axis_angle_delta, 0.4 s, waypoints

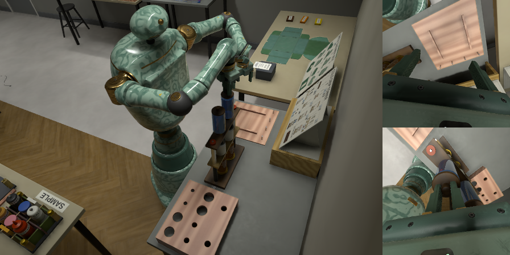R 403 47 481, 0 -1 -100, 92 -40 0, 18. L 329 348 295, 0 0 -100, 49 87 0, 100. Base. Camera 866 -772 1234, -46 53 -72, 82 56 -11

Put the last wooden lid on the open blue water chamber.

right position: 0.0 0.0 -1.0; rotation: 0.82 -0.55 -0.16 0.4; gripper: 0.0
left position: 0.0 0.0 0.0
base: 0.0 0.0 0.0
